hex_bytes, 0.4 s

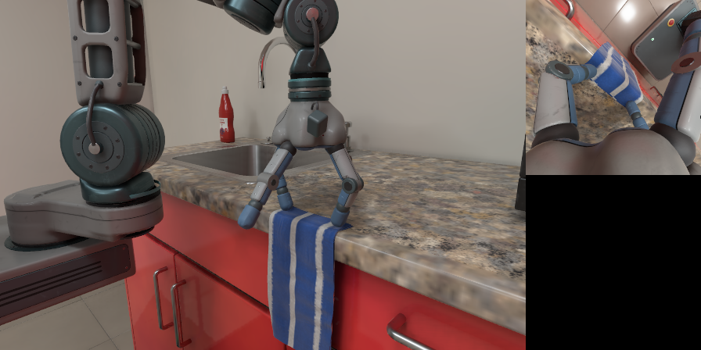R 66 168 488, 1 100 0, -68 0 74, 78, tips 0 -50 157, 124 0 138, 0 48 156, -124 0 138. Camera 1096, -1 23 97, 100 3 0

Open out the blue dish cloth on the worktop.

7637FD80080080080080E800800800800800800800800800800800800
